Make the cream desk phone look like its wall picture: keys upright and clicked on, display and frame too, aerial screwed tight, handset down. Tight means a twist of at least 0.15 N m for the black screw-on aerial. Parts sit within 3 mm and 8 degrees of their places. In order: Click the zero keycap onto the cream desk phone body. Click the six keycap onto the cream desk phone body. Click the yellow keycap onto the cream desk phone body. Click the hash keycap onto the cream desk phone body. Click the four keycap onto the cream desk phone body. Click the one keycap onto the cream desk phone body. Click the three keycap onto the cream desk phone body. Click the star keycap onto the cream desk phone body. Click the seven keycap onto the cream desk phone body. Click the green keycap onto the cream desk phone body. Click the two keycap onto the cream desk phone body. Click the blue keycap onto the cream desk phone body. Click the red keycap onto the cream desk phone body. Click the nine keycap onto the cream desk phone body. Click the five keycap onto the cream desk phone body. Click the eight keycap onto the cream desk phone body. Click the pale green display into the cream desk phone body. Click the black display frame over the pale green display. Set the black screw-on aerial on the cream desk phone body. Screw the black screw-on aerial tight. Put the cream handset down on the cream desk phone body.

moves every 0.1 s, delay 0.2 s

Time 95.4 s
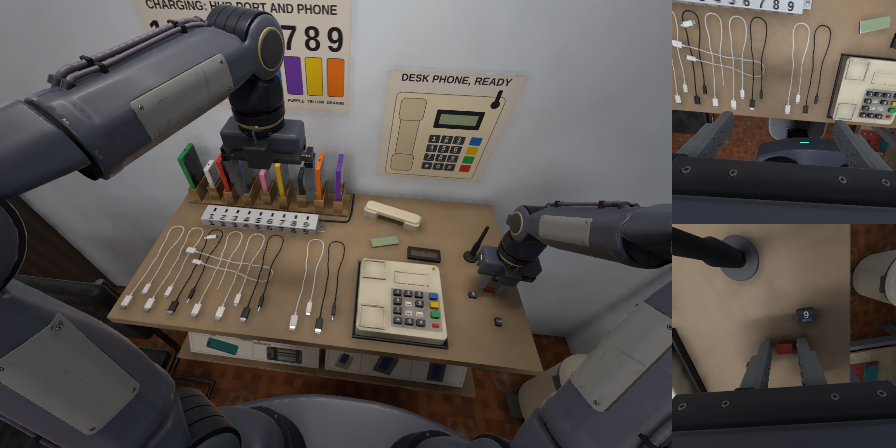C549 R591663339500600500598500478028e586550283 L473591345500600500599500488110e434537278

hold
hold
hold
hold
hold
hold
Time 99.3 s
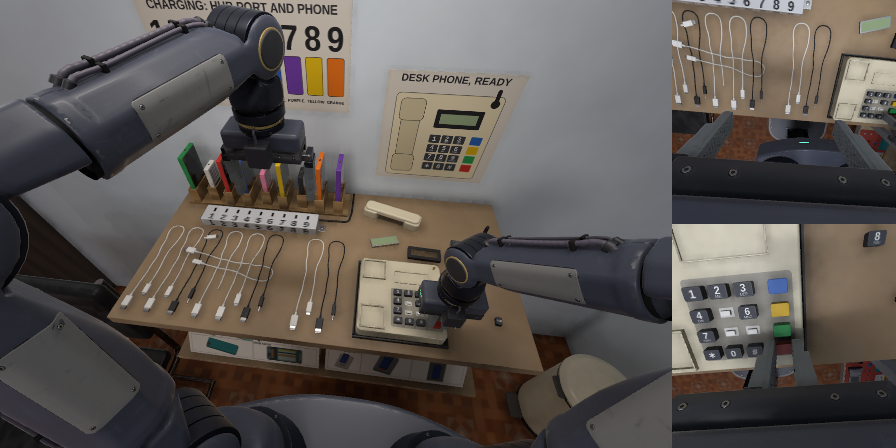C549 R552655314500600500599500487017e576539266 L473591345500600500599500488110e434537278

R499498499500500500510
R499498499500500500505
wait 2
R500499499
hold
R500496499
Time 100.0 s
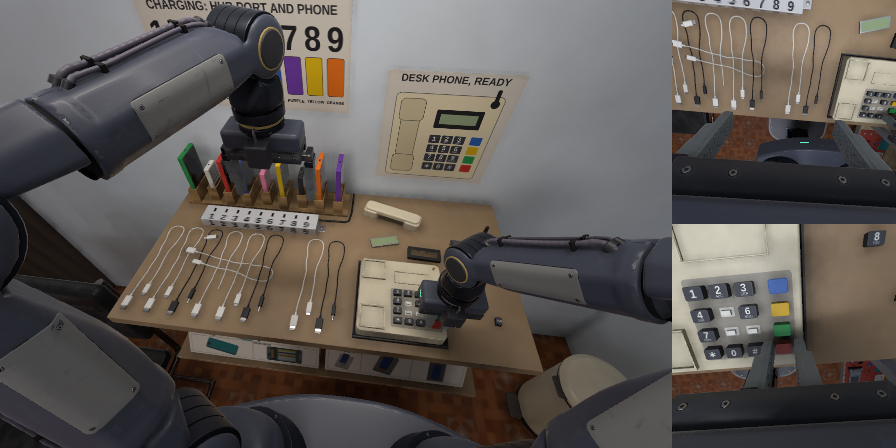C549 R552654314500600500599500487022e576539266 L473591345500600500599500488110e434537278

R500490499
R509487505
R526488517500500500503
R541489528500501500505
R549491533
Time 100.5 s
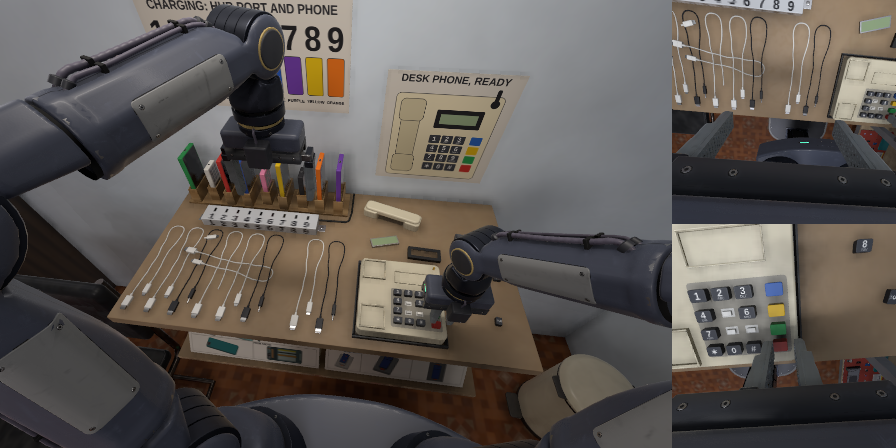C549 R555650316500600500599500487022e577539263 L473591345500600500599500488110e434537278

R554493536500501500506
R555496536
R552502534e514514525
R550511533501501499500
R542518528
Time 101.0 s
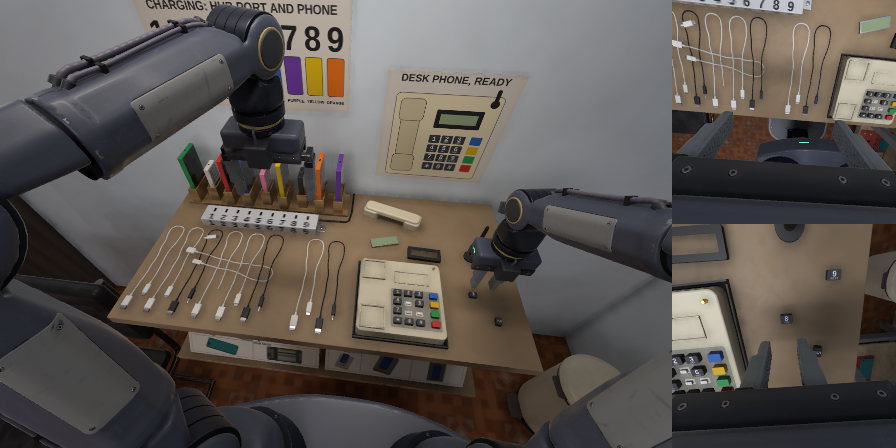C549 R582647334499600499599500486028e582542269 L473591345500600500599500488110e434537278

R529521519
R516517511
R505508504
R500501500
hold
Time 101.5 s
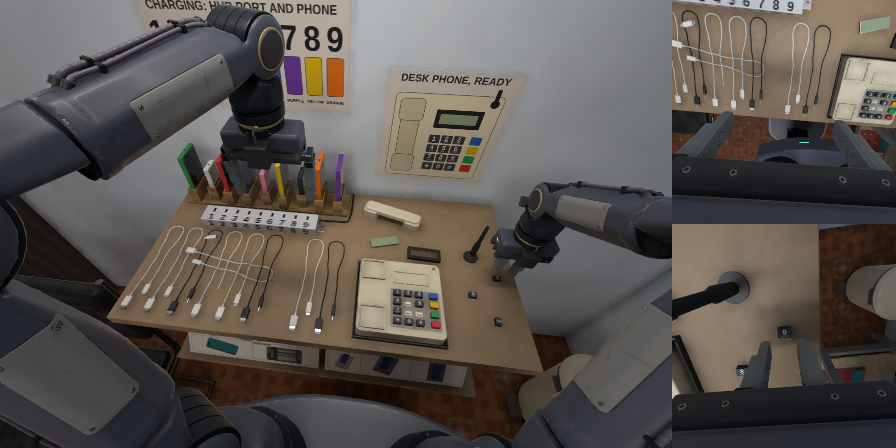C549 R599656345500600500599500485028e588551282 L473591345500600500599500488110e433537277

hold
R499510499500501500500
R499519500500502500500
R500518500
R500511499
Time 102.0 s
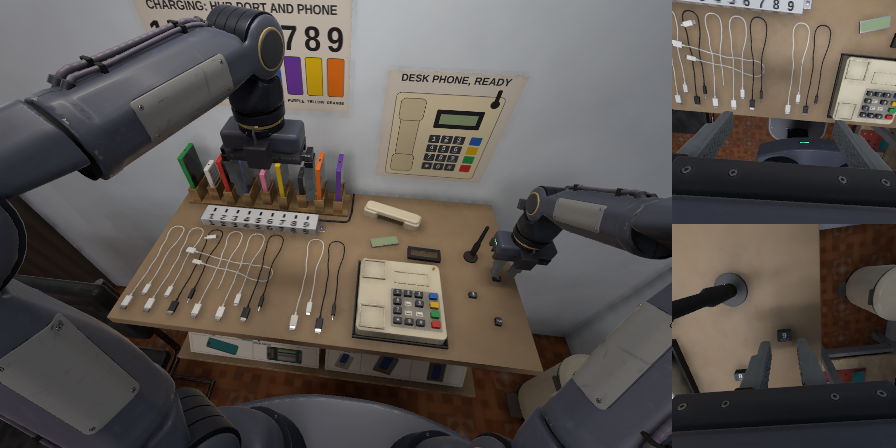C549 R599659345500600500599500484028e588551283 L473591345500600500599500488110e434537278

hold
R499501499
hold
R499499499500500500472
R500499499
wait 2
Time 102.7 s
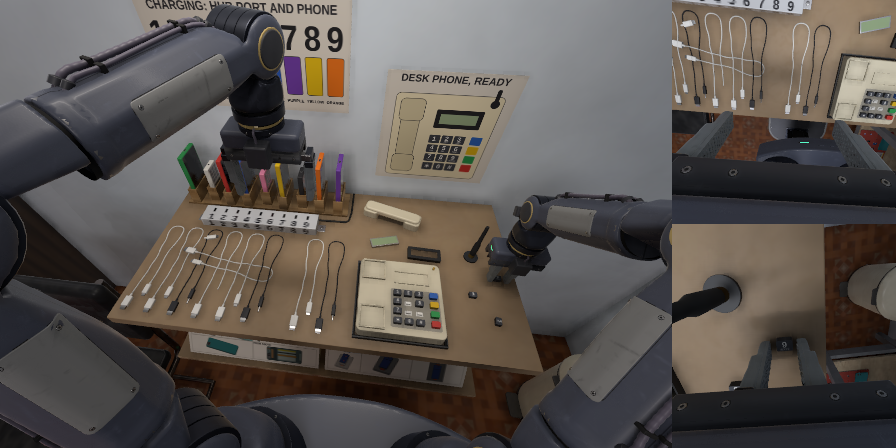C549 R599663345500600500599500483028e589554286 L473591345500600500599500488110e434537278

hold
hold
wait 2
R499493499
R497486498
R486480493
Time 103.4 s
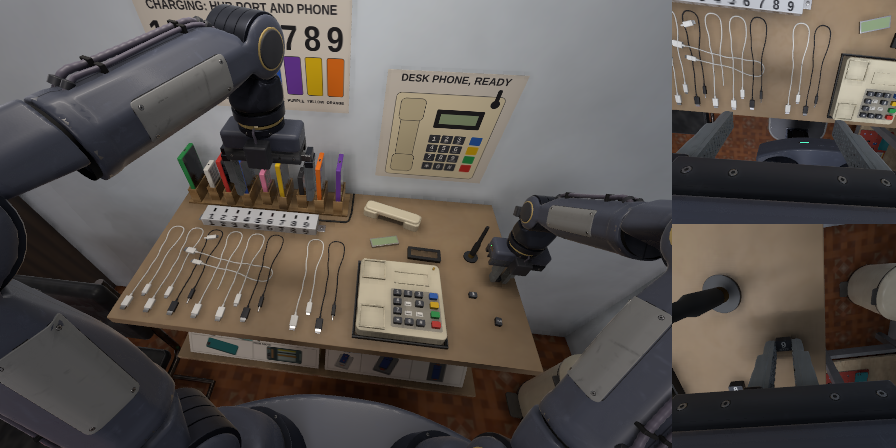C549 R599663345500600500599500483017e589554286 L473591345500600500599500488110e434537278

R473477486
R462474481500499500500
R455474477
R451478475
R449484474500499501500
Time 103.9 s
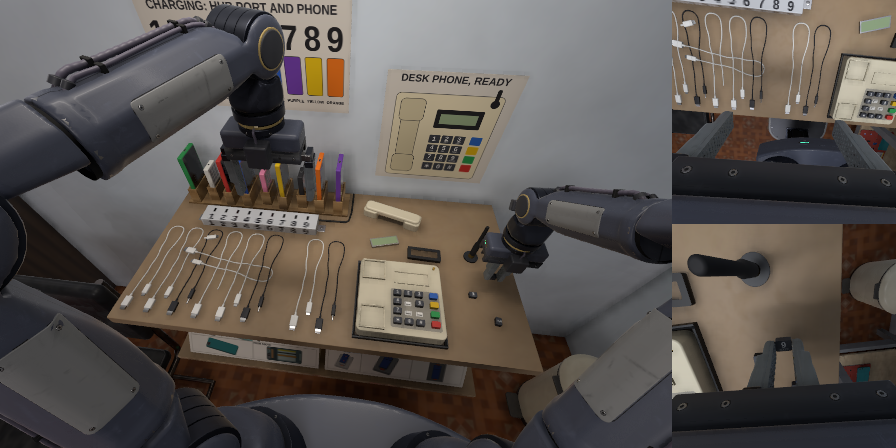C549 R589653341500600500599500483018e585547278 L473591345500600500599500488110e434537278

R448491474500498501500
R447497473
R448503474499499500500
R453507477499499500500
R463510481
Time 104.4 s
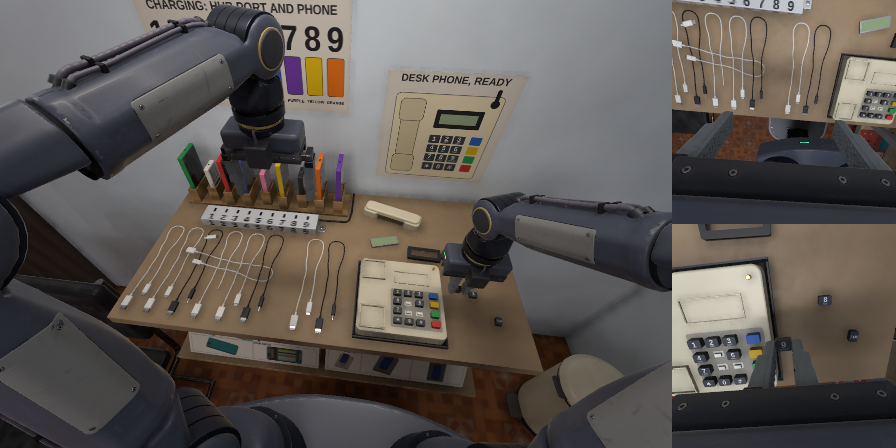C549 R561646327500600501599500486017e578540267 L473591345500600500599500488110e434537278

R476510487
R488506493
R496502497
hold
hold
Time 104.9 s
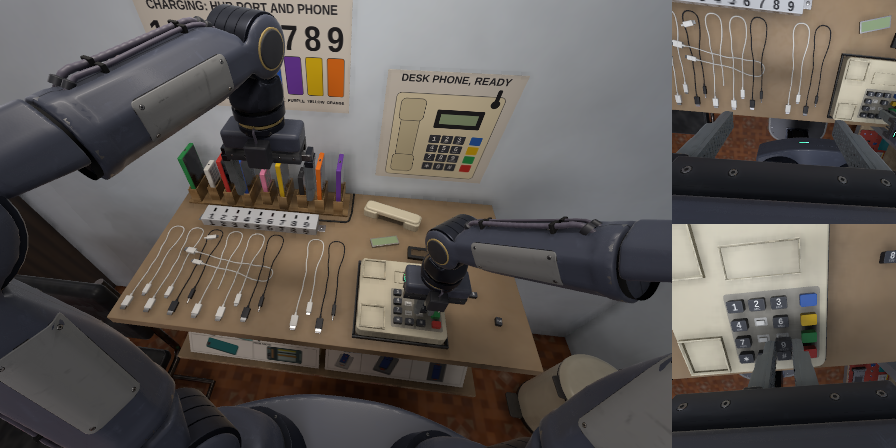C549 R545650319500600500599500486017e574539269 L473591345500600500599500488110e434537278

hold
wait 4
R500504499
R500508499
R500508499
R500506499
